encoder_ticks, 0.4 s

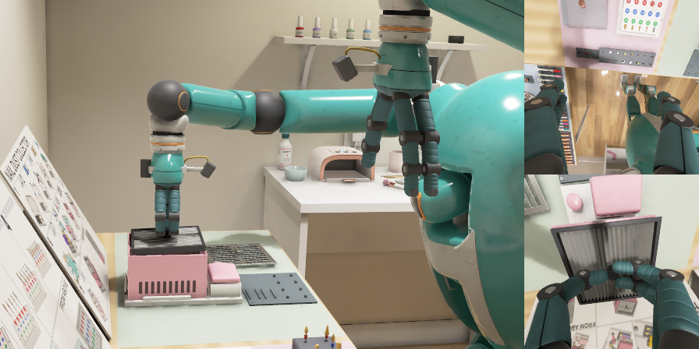R joints 96 49 -57 77 85 -96 -35, 590 -150 107, 0 7 -100, 12 99 7, 6, tips 0 -13 129, 12 9 130, -12 11 131. L joints 115 94 -56 114 -60 111 -35, 383 302 318, 0 0 -100, 0 -100 0, 126, tips 0 75 145, 12 -74 147, -12 -74 147. Torso joints 420. Base. Camera 746 1070 481, -25 -95 -21, -97 25 4
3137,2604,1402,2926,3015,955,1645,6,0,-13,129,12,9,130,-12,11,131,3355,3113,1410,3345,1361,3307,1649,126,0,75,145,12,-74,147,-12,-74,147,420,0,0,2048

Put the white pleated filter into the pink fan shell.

3134,2603,1402,2926,3014,957,1644,0,0,-9,128,12,5,128,-12,5,128,3355,3113,1410,3345,1362,3307,1649,126,0,75,145,12,-74,147,-12,-74,147,420,0,0,2048
